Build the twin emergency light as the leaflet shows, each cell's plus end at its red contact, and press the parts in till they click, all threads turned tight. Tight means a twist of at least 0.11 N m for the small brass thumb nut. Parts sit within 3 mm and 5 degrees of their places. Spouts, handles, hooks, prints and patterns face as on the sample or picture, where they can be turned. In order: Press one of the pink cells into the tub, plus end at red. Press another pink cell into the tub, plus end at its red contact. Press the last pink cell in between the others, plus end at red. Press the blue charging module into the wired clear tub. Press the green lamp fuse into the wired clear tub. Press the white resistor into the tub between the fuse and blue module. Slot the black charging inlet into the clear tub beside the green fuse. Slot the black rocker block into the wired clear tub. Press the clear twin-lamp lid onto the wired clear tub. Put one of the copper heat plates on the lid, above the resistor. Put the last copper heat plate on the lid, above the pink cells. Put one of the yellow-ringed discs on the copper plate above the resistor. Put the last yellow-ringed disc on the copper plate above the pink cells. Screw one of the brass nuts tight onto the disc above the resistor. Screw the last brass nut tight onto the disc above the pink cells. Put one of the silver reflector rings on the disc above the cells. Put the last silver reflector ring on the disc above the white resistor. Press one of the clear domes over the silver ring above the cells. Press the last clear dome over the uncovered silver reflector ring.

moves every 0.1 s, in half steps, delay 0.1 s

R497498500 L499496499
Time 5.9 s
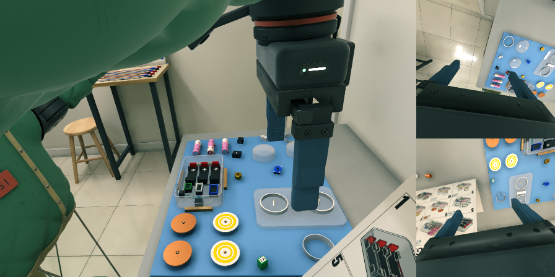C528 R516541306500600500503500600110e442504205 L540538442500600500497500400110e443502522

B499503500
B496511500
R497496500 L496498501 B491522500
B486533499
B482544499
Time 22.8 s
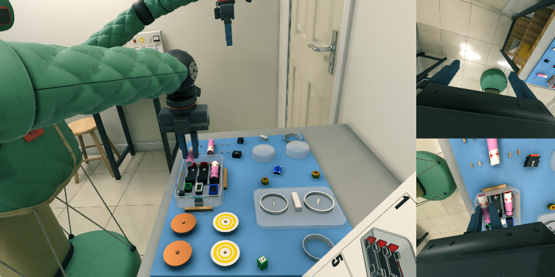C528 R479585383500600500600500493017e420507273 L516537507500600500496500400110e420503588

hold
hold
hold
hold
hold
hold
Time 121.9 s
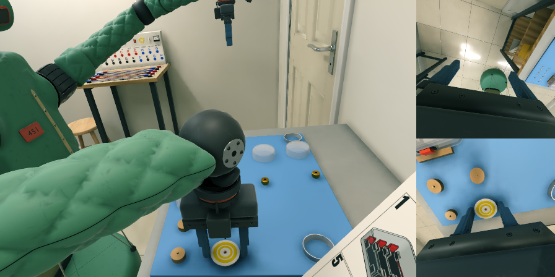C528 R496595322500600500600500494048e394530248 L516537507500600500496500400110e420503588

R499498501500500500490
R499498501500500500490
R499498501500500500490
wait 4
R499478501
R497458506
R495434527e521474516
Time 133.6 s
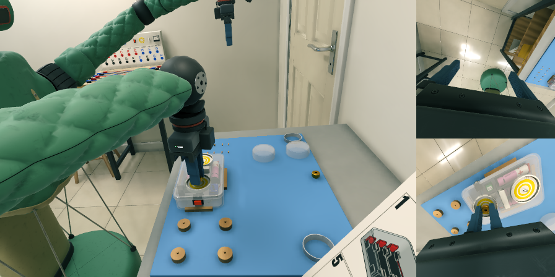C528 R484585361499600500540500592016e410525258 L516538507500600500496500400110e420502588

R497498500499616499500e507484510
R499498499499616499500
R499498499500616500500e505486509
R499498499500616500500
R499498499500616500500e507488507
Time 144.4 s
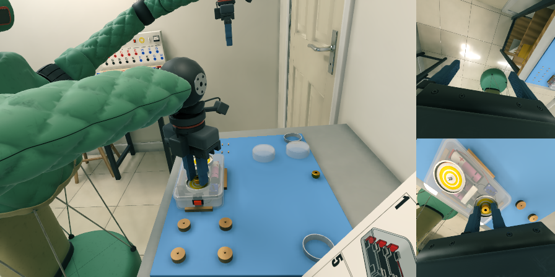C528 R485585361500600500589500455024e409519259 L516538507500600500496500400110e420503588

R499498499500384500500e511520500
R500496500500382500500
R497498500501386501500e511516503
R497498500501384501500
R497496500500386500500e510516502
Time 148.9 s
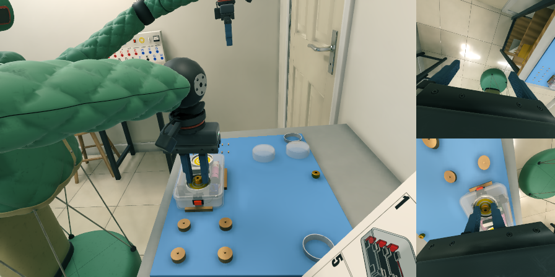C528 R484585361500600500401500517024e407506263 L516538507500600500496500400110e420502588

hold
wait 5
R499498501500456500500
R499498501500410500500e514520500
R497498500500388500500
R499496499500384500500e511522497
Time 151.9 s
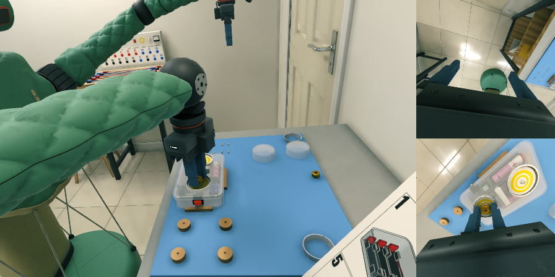C528 R485585361500600500530500595024e410525258 L516538507500600500496500400110e420503588

R497498500500384500500
R499496501500384500487e511514503
R497498500500408500500
R497498500500438500500
R497498500500498500500
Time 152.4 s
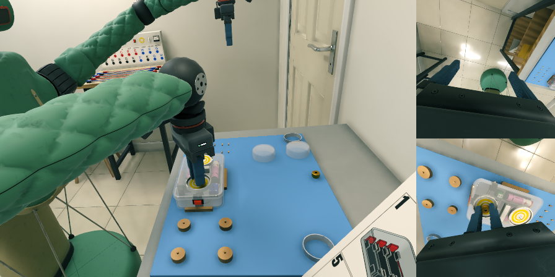C528 R484585361500600500451500587017e411527258 L516538507500600500496500400110e420502588

R497498500500560500500e508492509
R497498500500600500493
R499498499500614500500e506488506
R499498499500614500500
R499498499500618500500e507488507
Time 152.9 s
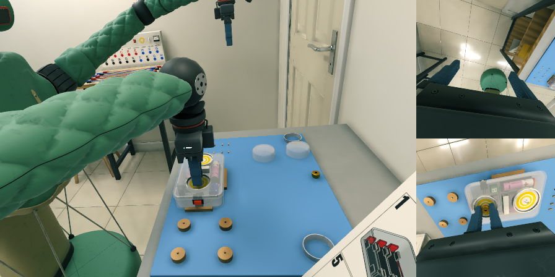C528 R484585361500600500522500598017e411525258 L516537507500600500496500400110e420502588

R497498500500618500500
R497498500500618500500e506490506
R497498500500614500500
R497498500500614500500e507484510
R497498500500614500500
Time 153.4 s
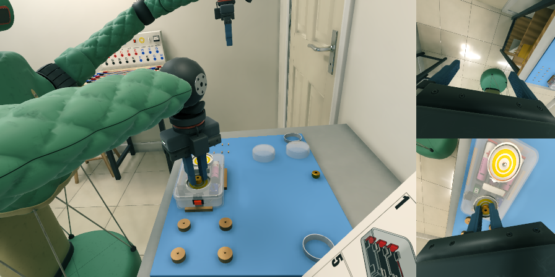C528 R485585361500600500595500532017e410522259 L516538507500600500496500400110e420503588

R497498500500616500500
R499498499500616500500e507488507
R499498499500614500500
R497498500500616500500e507484510
R497498500500616500500
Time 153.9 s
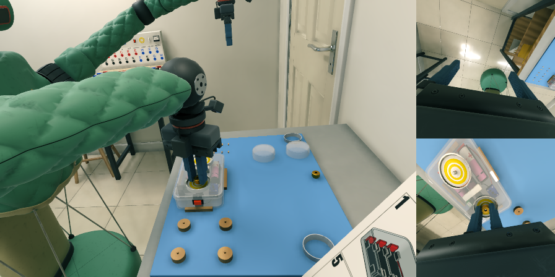C528 R485585361500600500577500436017e409518260 L516538507500600500496500400110e420503588

R497498500500616500500e507484510
R497498500500614500500
R497498500500616500500e507484510
R497498500500616500500
R497498500500616500500e507482510
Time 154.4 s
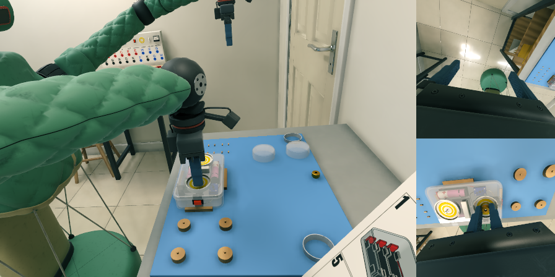C528 R485585361500600500486500401017e409514261 L516538507500600500496500400110e420503588

R497498500500616500500
R497498500500618500500e508482512
R497498500500616500500
R497498500500614500500e507480513
R497498500500618500500
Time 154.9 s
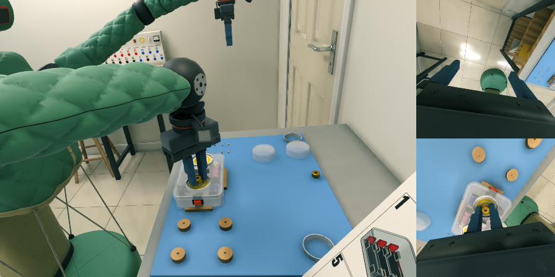C528 R485585361500600500409500459017e408509262 L516538507500600500496500400110e420503588

R497498500500608500510e507480513
R497498500500578500507
R497498500500542500500
hold
hold
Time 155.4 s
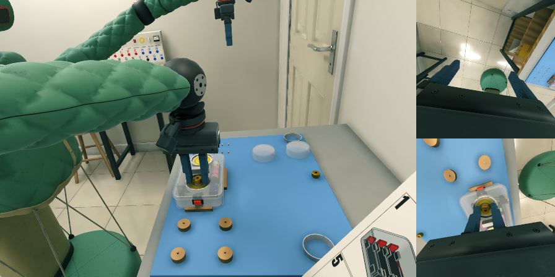C528 R484585361500600500401500517024e407506263 L516538507500600500496500400110e420503588

R500496500500500500500
hold
hold
R497498500
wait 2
R497498500501456499500
R497498500500410500500e511516500
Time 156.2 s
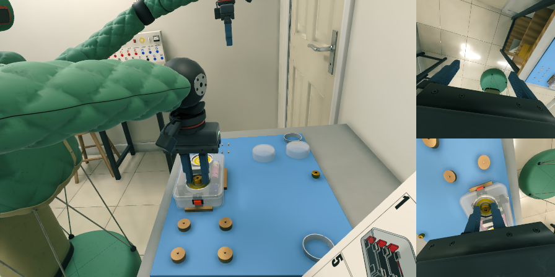C528 R484585361500600500401500515024e408507263 L516538507500600500496500400110e420502588

R499498499500384500500
R499496499500384500500
R497498500500386500500e511524497
R497498500500386500500
R497498500500386500500e513518502
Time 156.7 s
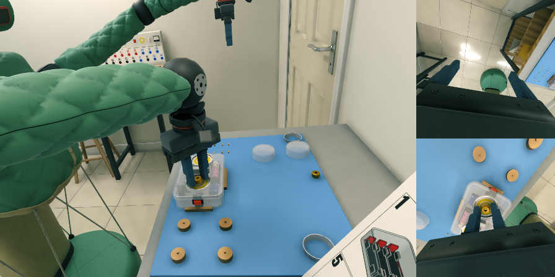C528 R484585361500600500434500425024e408512261 L516538507500600500496500400110e420503588

R499498499500386500500
R500496500501384499500e511518500
R497498500500386500500
R497496500500384500500e513518502
R497498500500384500500
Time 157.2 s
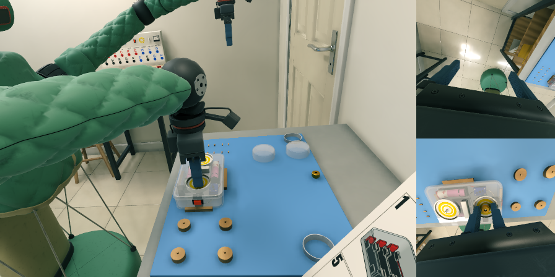C528 R484585361500600500528500404024e409516260 L516538507500600500496500400110e420503588

R500498500500384500500e511518500
R499498499500386500500
R497496500500386500500e510514502
R497498500500386500500
R499498501500386500500e511512503
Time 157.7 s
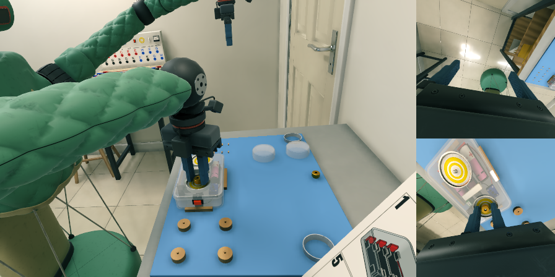C528 R484585361500600500593500464024e410520259 L516538507500600500496500400110e420503588

R499498501500384500500
R497498500500382500500
R497498500500384500500e511516503
R499496499500384500500
R499496499500386500500e510516502
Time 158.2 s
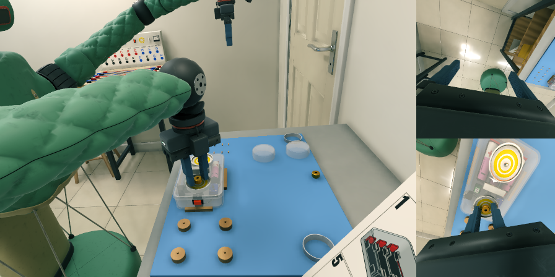C528 R484585361500600500574500567024e410524259 L516538507500600500496500400110e420503588

R497498500500384500500
R499498501500386500487e510514502
R497498500500410500500
R499496499500448500500
R499498499500512500500e508498506
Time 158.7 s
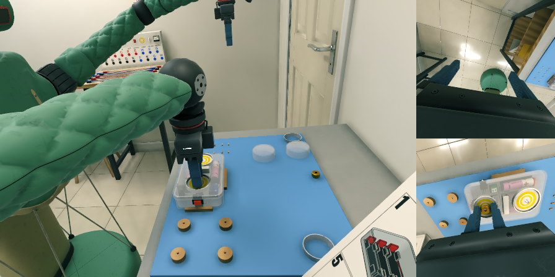C528 R484585361500600500493500600017e411527258 L516538507500600500496500400110e420503588

R499498499500574500500
R499498499500610500500e507490507
R499498499500622500493
R499498499500622500500e507484510
R497498500500618500500
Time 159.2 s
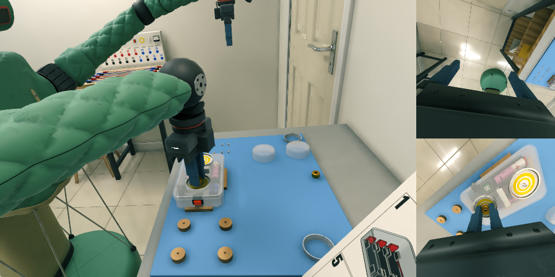C528 R484585361500600500561500579017e410524258 L516538507500600500496500400110e420503588

R497498500500618500500
R497498500500618500500e508488509
R497498500500620500500
R497498500500618500500e508482512
R497498500500618500500
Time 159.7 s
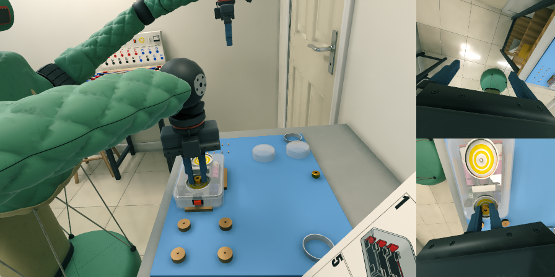C528 R484585361500600500600500497017e410521259 L516537507500600500496500400110e420502588

R497498500500622500500
R497498500500622500500e508488509
R497498500500620500500
R497498500500618500500e507482510
R497498500500618500500
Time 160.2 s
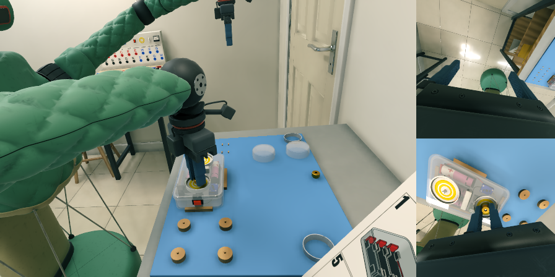C528 R484585361500600500538500407017e409516260 L516538507500600500496500400110e420502588

R497498500500620500500e505480511
R497498500500618500500
R497498500500618500500
R499498501500620500500e508482512
R499498501500618500500
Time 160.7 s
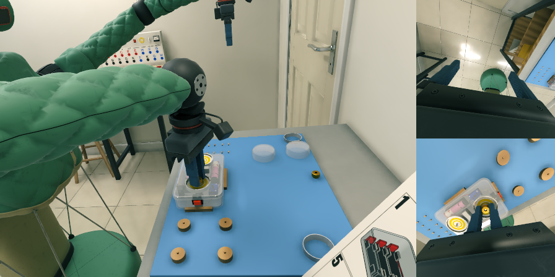C528 R484585361500600500439500421017e408512261 L516538507500600500496500400110e420503588

R499498501500592500500
R497498500500556500500
R497498500500526500500
R497498500500510500500
Re510496507
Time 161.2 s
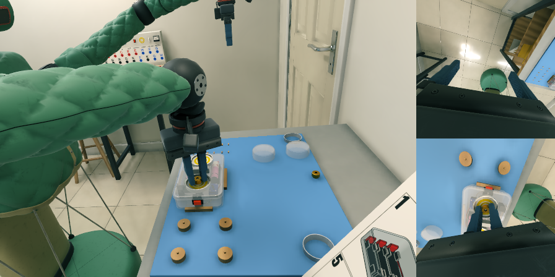C528 R484585361500600500406500466017e408510262 L516538507500600500496500400110e420503588

hold
hold
R499498501500524500500
R499498501500546500500
R499498501500538500500
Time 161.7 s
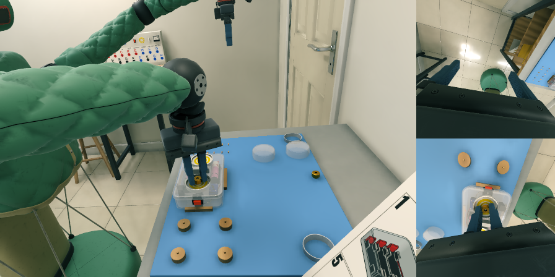C528 R484585361500600500403500478017e408508262 L516538507500600500496500400110e420502588

R499498501500516500500
hold
hold
R499498499500500500510
hold
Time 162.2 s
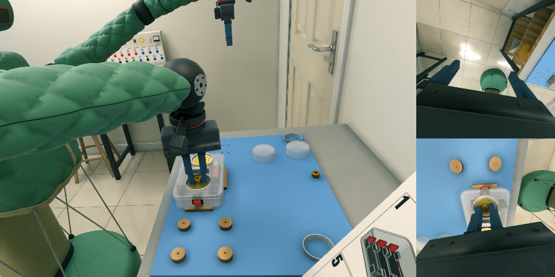C528 R484585361500600500401500489017e408508262 L516538507500600500496500400110e420502588

hold
hold
R497494500
R497482500
R499470501e504488507
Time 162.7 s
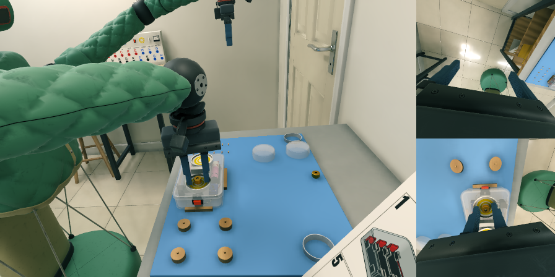C528 R484584361500600500401499489027e408508262 L516538507500600500496500400110e420502588

R501472501501496499503e505488509
R510482502500486500500
R537494504500454500500
R568498507500420500500
R593500511500400500500e568518543
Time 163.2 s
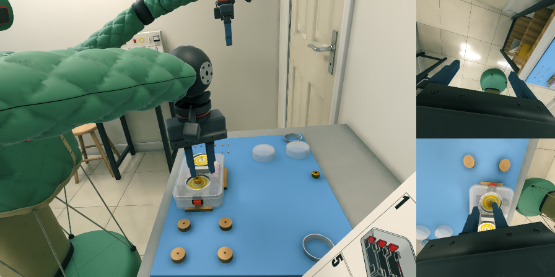C528 R492581362500600500408500461030e412508265 L516537507500600500496500400110e420502588

R606500513500396500500e575514553
R607502514500400497500
R610504514500398497500
R607508511501400499500
R609512510501398499500e576532563
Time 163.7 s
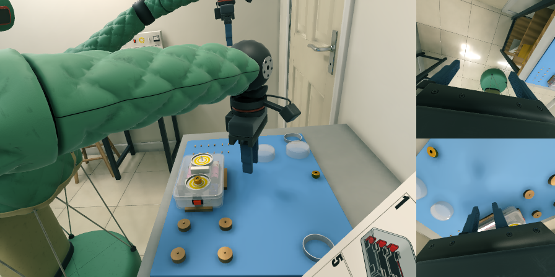C528 R520582365499600500474500403030e429513278 L516538507500600500496500400110e420503588

R609516510500398497500
R607516511500400497500
R604516511500400497500
R592512510500406497500
R571508508500418497500e551528559
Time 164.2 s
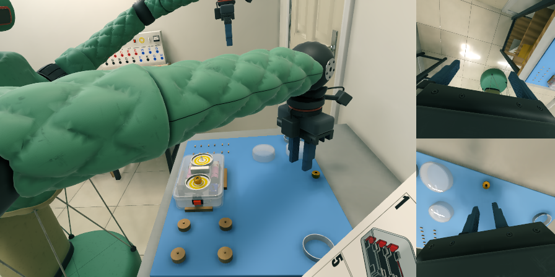C528 R546587369499600500557501418030e445521293 L516538507500600500496500400110e420503588

R545504504499438499500e538524546
R520502501500468497500e523516528
R503504497e514514515
R497502497e511512512
hold
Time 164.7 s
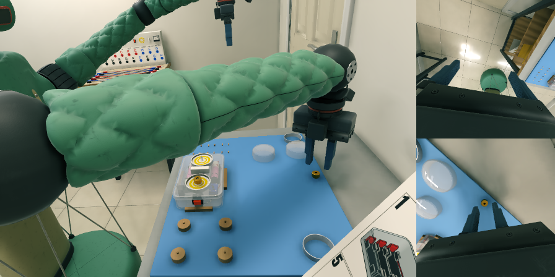C528 R553589370500600500578500437030e448523297 L516538507500600500496500400110e420502588

hold
hold
R497504500500500500500
R496512501
R497518503
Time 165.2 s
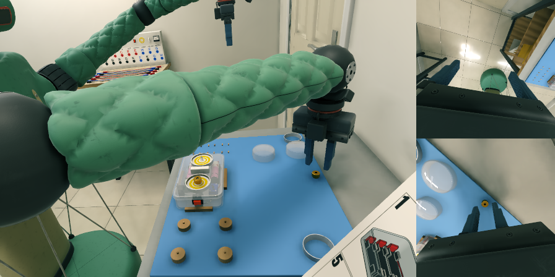C528 R553590370500600500578500437030e448524297 L516538507500600500496500400110e420503588

R497518503
R499518501
R497520500
R497516497
R497508497500500500470
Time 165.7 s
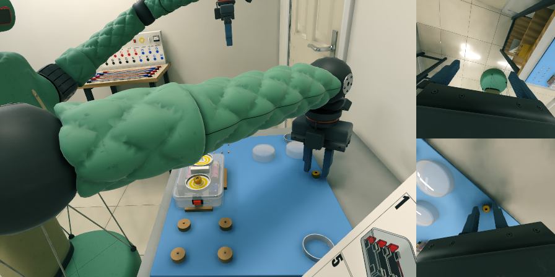C528 R552596371500600500578500437030e449526297 L516538507500600500496500400110e420503588

hold
R499498499
R499498499
hold
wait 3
R492480500500490500500
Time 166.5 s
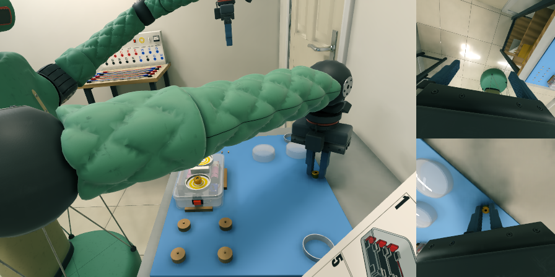C528 R552596371500600500578500437016e449526297 L516538507500600500496500400110e420503588

R484460501500476500500
R462432506500444500500
R436418511500412500500e481478480
R415430515500392500500e474484470
R405456516501386501500e474500464
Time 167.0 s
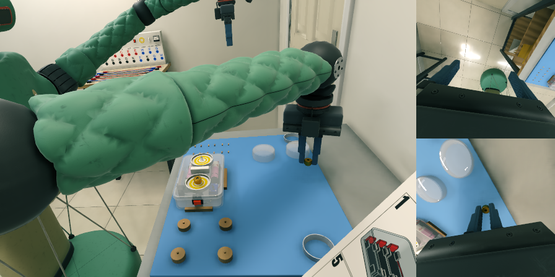C528 R546585372500600500595500469016e445522293 L516538507500600500496500400110e420503588

R403486517501386501500e477516464
R405496516501386501500e477514467
R402502516499384501500
R401498517499384501500
R402498519500386503500e482520473
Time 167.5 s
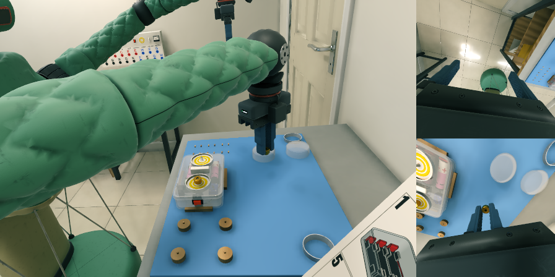C528 R519580377501600500570500571016e435523280 L516538507500600500496500400110e420503588

R401498517501384501500e481518474
R402498519501386501500e484520477
R403500517500388503500e485520478
R409498517499386501500e489520483
R423500512500396500500e490518487
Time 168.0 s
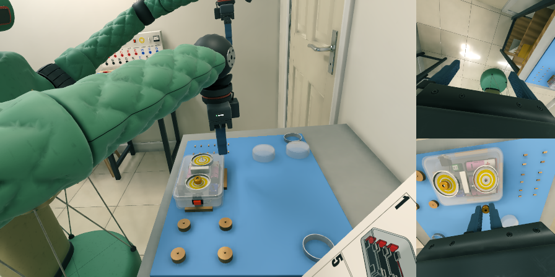C528 R495579381500600500476500597016e429526272 L516538507500600500496500400110e420502588

R447504508501424501500e496514493
R473508504501458501500e503512500
R489506503500482500500e507514502
R494504500500494500500e508510506
R499498499
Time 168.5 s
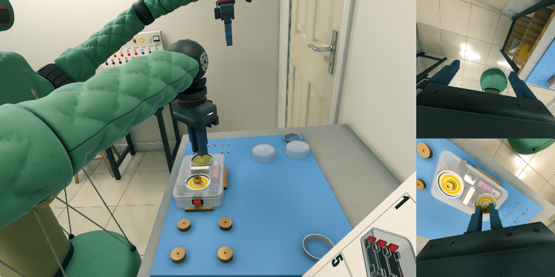C528 R485581383500600500434500575016e427528271 L516538507500600500496500400110e420503588

hold
hold
hold
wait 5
R499500499
R499504499
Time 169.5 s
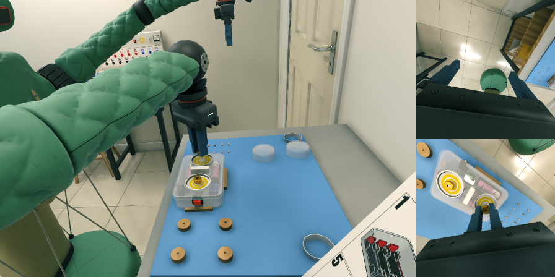C528 R486581383500600500434500575016e427528271 L516538507500600500496500400110e420503588

R499506499
R499508499
R499508499
R499510499
R497508500
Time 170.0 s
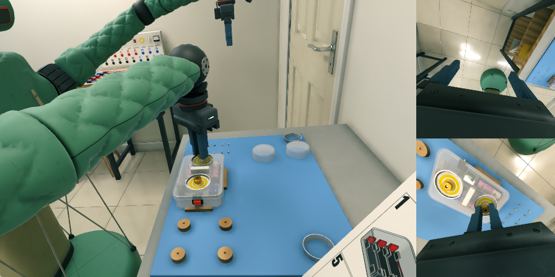C528 R486583383500600500434500575016e427529271 L516538507500600500496500400110e420503588

hold
hold
R497500500500546500500
R497498500500590500500e504494504
R497498500500612500500
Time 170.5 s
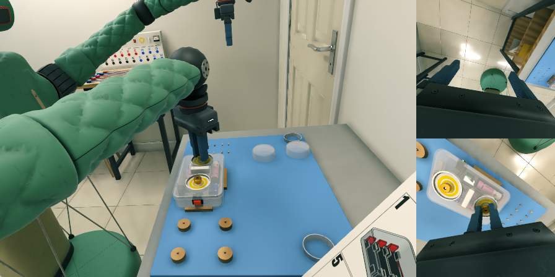C528 R486584383500600500450500587016e427529271 L516538507500600500496500400110e420503588

R497498500500616500500e504486507
R497498500500616500500
R497498500500618500500e504486507
R497498500500614500500
R499498501500616500500e505486509
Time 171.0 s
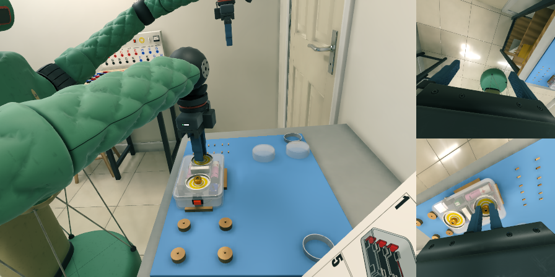C528 R486584383500600500547500588016e427525271 L516538507500600500496500400110e420502588

R499498499500616500500
R499498499500618500500e504484510
R499498499500618500500
R499498499500616500500e504482510
R499498499500614500500
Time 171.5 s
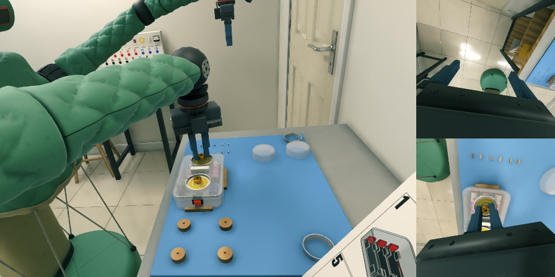C528 R486584383500600500600500507016e426520272 L516538507500600500496500400110e420503588

R499498499500618500500e505482511
R499498499500614500500
R499498499500614500500e504484510
R499498499500616500500
R497498497500616500500e503484509
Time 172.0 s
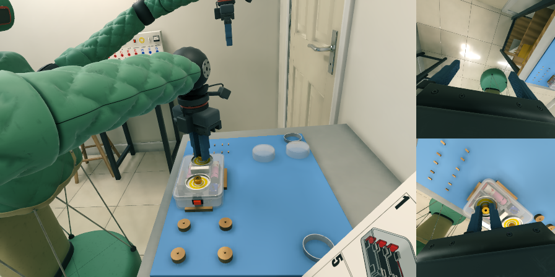C528 R486584383500600500566500425016e425516273 L516538507500600500496500400110e420503588

R497498497500614500500
R497498497500614500500e503480511
R497498497500616500500
R497498497500616500500e503478511
R496498498500616500500
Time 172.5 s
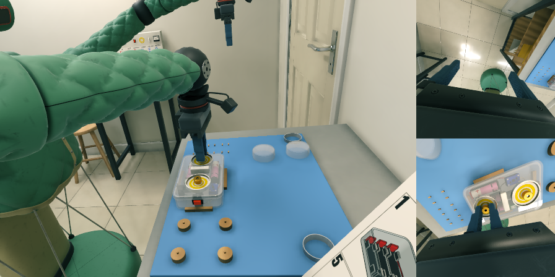C528 R486584383500600500470500404016e424510274 L516538507500600500496500400110e420503588

R496498498500620500500e502476514
R496498498500620500500
R496498498500618500510
R497498500500592500508e505482514
R497498500500558500500
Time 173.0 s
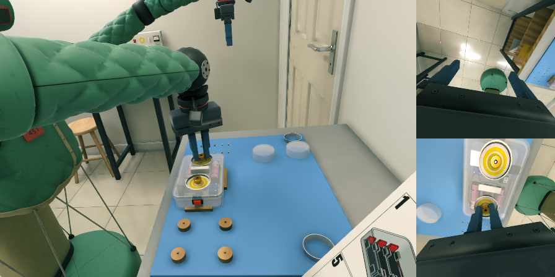C528 R486585383500600500401500487022e422502276 L516538507500600500496500400110e420503588

R499498499500526500500
hold
hold
hold
hold
hold
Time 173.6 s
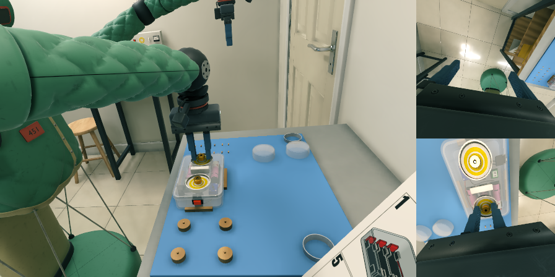C528 R486585383500600500400500504024e422501277 L516538507500600500496500400110e420503588

R497498500500452500500
R497498500500404500500e516528499
R497500500500382500500
R497496500500380500500e514530498
R497498500500380500500
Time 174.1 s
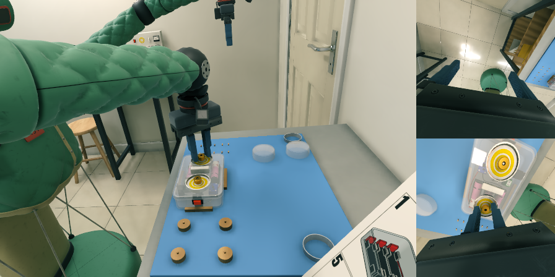C528 R486585383500600500417500445024e423505276 L516538507500600500496500400110e420502588

R499496499500382500500e511530495
R499498499500386500500
R499498499500386500500e511528497
R499498499500384500500
R499498499500384500500e511528497
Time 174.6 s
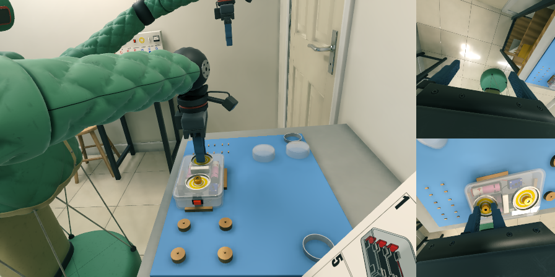C528 R486585383500600499516500401024e425513274 L516538507500600500496500400110e420503588

R499498499501386499500e510524499
R496498498501384501500
R497498500500384500500e511524500
R497498500500384500500
R499498499500386500500e511526500
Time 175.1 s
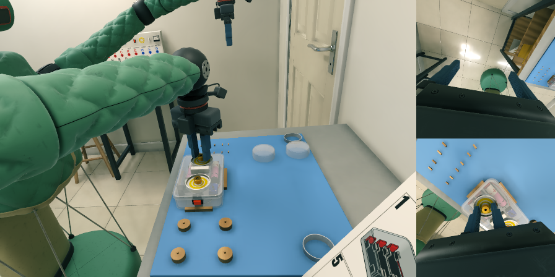C528 R486585383500600500592500461024e426518272 L516538507500600500496500400110e420502588

R499498499500386500500
R499498499500384500500e510522502
R497498500500382500500
R499496499500384500500e510520502
R499498499500386500500
